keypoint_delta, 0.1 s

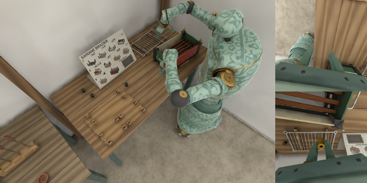R 133 903 1072, -22 97 13, -49 0 -87, 21. L 164 917 671, 0 100 0, -62 0 79, 51. Base. Camera 1912, -3 85 52, 100 4 0

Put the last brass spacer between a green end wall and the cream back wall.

R495487453483501475507500510 L500500500 B500500500
